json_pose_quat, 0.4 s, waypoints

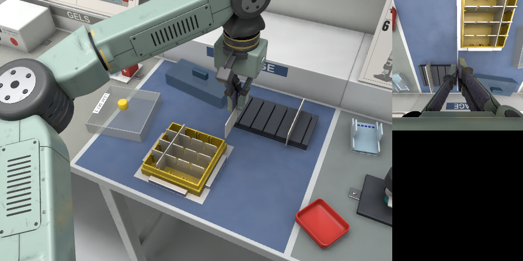R 764 -130 133, 1 0 -100, 27 96 0, 1. Base. Camera 204 -180 676, 64 16 -75, 20 -98 -4
{"arm": {"position": [0.764, -0.130, 0.133], "rotation": [0.005, 0.135, 0.991, 0.001], "gripper": 0.001}, "base": [0.000, 0.000, 0.000]}

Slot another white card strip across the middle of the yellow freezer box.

{"arm": {"position": [0.696, -0.033, 0.120], "rotation": [0.000, 0.131, 0.991, 0.000], "gripper": 0.000}}
